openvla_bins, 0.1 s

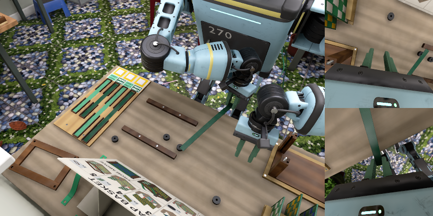R 274 -15 915, -5 67 74, -68 -56 47, 18. L 255 147 716, -13 79 60, -88 -37 30, 30. Base. Camera 758, 0 -63 -78

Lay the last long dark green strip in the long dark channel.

109 124 132 128 125 124 33 128 128 128 128 128 128 70 128 128 128
